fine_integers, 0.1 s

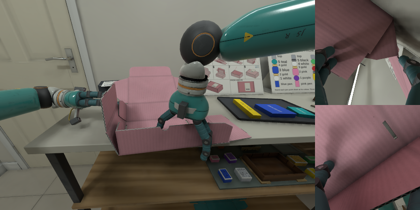R 439 -64 831, 6 6 -100, -51 -86 -8, 119, tips 0 -69 145, 12 67 147, -12 67 147. L 545 145 903, -1 -100 -7, 86 3 -50, 112, tips 0 65 145, 12 -64 146, -12 -64 147. Base. Head 0 25. Camera 199 0 1052, 91 0 -42, 0 -100 0
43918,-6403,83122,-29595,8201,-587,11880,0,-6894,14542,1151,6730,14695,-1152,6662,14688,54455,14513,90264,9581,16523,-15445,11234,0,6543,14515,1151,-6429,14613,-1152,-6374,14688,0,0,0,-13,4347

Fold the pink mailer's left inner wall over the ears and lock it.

43546,-6471,82107,-30131,8104,-222,10419,0,-6141,14748,1152,6651,14731,-1152,6655,14695,54112,12813,90593,9392,16614,-16295,11236,0,6551,14510,1152,-6363,14607,-1152,-6344,14735,-3,1,-3,-17,4347
